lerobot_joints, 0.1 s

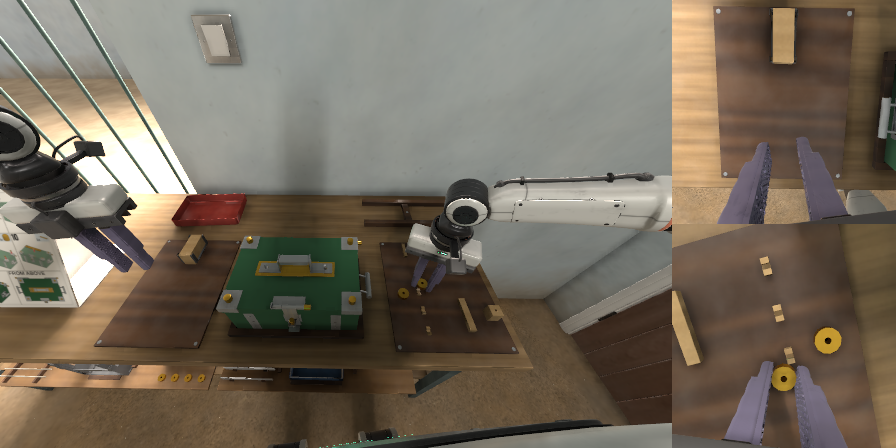R joints 95 54 -113 113 84 -71 -91, 407 -248 822, 0 0 -100, 49 87 0, 24. L joints 91 67 -85 104 92 -97 40, 438 356 952, -1 0 -100, 5 -100 0, 28. Torso joints 347. Base. Head -6 46. Camera 150 -8 1317, 69 -7 -72, -10 -99 0
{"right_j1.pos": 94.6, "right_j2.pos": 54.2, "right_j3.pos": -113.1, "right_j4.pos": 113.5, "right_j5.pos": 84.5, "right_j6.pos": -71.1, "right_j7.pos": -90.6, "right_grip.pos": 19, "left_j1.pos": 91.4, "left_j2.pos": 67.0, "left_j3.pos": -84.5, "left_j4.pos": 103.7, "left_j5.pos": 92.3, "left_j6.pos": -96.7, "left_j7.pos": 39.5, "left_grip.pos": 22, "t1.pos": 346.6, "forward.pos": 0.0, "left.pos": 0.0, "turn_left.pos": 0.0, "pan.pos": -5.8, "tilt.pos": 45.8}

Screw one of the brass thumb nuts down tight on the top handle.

{"right_j1.pos": 94.8, "right_j2.pos": 54.2, "right_j3.pos": -113.0, "right_j4.pos": 113.4, "right_j5.pos": 84.9, "right_j6.pos": -71.4, "right_j7.pos": -90.8, "right_grip.pos": 0, "left_j1.pos": 91.4, "left_j2.pos": 67.0, "left_j3.pos": -84.5, "left_j4.pos": 103.7, "left_j5.pos": 92.3, "left_j6.pos": -96.7, "left_j7.pos": 39.5, "left_grip.pos": 22, "t1.pos": 346.7, "forward.pos": -0.2, "left.pos": 0.0, "turn_left.pos": 0.0, "pan.pos": -5.8, "tilt.pos": 45.8}
